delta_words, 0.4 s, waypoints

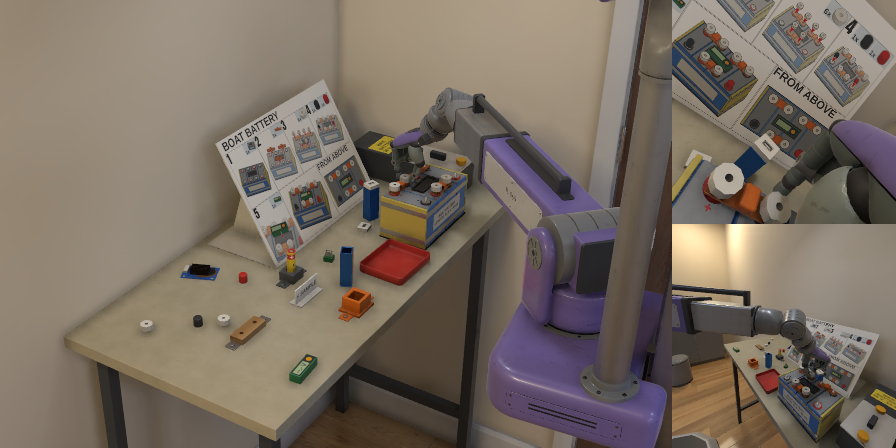R 162 1117 2133, 0 100 0, -77 0 64, 2, tips 12 31 122, 17 63 122, 7 33 70, -8 29 64, -17 31 56. Base. Camera 1245, 0 50 86, 100 0 0

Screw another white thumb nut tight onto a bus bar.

R right 0 tipaway 0 open 2t500498500i500502500m500500500r500500500l500500501
